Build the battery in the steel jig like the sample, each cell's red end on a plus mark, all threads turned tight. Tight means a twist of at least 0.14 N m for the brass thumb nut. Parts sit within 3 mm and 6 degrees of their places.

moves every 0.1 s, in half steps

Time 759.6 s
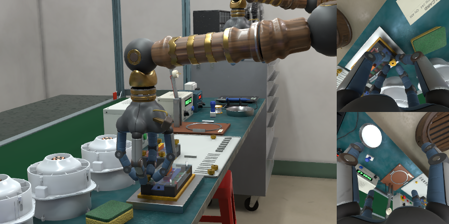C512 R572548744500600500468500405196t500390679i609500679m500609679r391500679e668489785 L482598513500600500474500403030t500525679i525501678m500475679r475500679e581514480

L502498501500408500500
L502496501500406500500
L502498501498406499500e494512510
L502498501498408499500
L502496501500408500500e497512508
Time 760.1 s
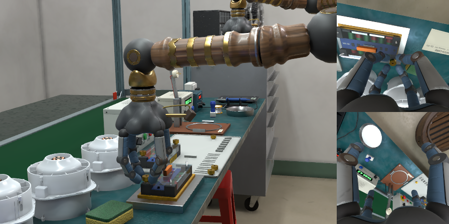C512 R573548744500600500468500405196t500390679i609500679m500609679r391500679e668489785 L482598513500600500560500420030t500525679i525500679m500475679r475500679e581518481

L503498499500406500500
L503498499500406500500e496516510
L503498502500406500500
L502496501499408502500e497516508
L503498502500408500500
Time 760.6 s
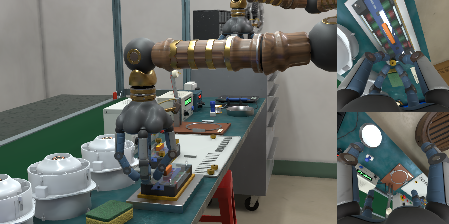C512 R573548744500600500468500405196t500390679i609500679m500609679r391500679e668489785 L482597513500600500600500507030t500525679i525500679m500475679r475500679e582522482

L503498499500406500500e498518511
L502498501500406500500
L502498501500408500500e497518512
L502498501500408500500
L503498499500406500500e497520512
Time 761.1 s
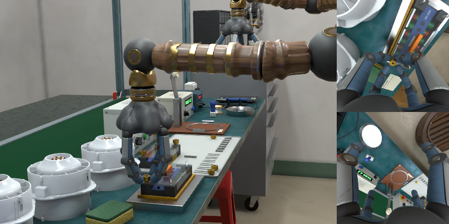C512 R573548744500600500468500405196t500390679i609500679m500609679r391500679e668489785 L482597513500600500556499583030t500525679i525500679m500475679r475500679e583528484

L504500500500406500500
L502498501497406501500e495520516
L502498501498408499500
L503496499500406500500e498520515
L503498499499404502500
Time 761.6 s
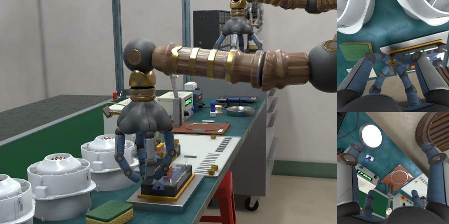C512 R572548744500600500468500405196t500390679i609500679m500609679r391500679e668489785 L482598513501600501468500595030t500525679i525500679m500475679r475500679e583534487

L502498501499404502500e497522517
L502498501500402500500e496532526
L502498501498414499500
L503500502498454499500
L502498501499488502500
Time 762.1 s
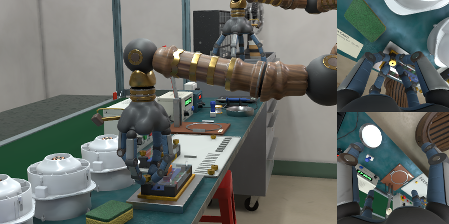C512 R572548744500600500468500405196t500390679i609500679m500609679r391500679e668489785 L482598513501600500411500545030t500525679i525500679m500475679r475500679e583541491

hold
L503498499500500500500
Lt500496500i495500500m500505500r505500500
L502496501500502500500t500494500i494500500m500506500r506500500
L502496501500504500500i494500500m500506500r506500500
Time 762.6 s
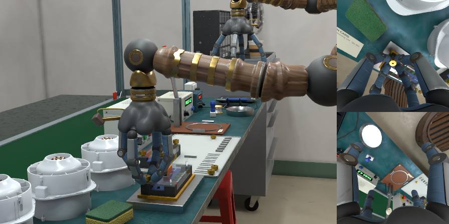C512 R573548744500600500468500405196t500390679i609500679m500609679r391500679e668489785 L482598513500600500411500545023t500521679i522500680m500478680r478500679e584541491

L502498501500506500500t500494499i494500499m500506499r506500499
L503498499500510500500t500494499i494500499m500506499r506500499
L503498499500522500500t500499499i497500498m500503498r503500498
L503500499500540500500t500496497i492501496m500508496r507500496e496486495
L502500501500566500500t500492495i487501493m501513493r512500493
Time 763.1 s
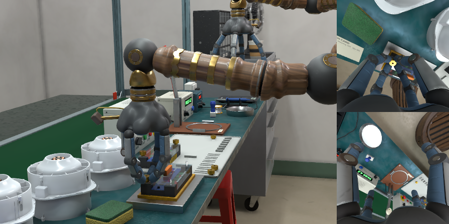C512 R573548744500600500468500405196t500390679i609500679m500609679r391500679e668489785 L482598513500600500421500561017t500519679i518499679m499482679r482500679e583540490

L502498501500588500500t500490495i485501492m501514492r514499493e494472487
L503498499500594500500i486501492e494462480
L503496499502596501500
L503496499502596501500e496472488
L502496501500594500500
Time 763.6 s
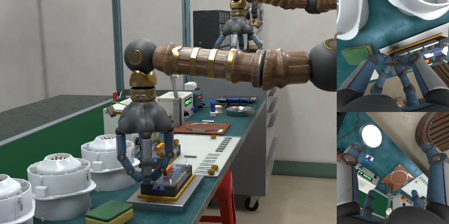C512 R573548744500600500468500405196t500390679i609500679m500609679r391500679e668489785 L482598513500600500489500599016t500518679i518500679m500482679r482500679e583532485

L502496501500594500500e492474495
L502496501500596500500
L503496499500596500500e492478495
L503496499501596498500
L502496501503596499500e492478497
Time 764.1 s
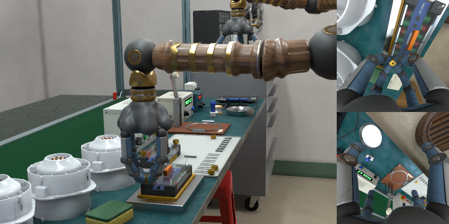C512 R573548744500600500468500405196t500390679i609500679m500609679r391500679e668489785 L482598513500600500579500561016t500518679i518500679m500482679r482500679e582525483

L502496501502596501500
L503498499500594500500e494480498
L502496501500594500500
L502496501500596500500e493482500
L503496502500596500500
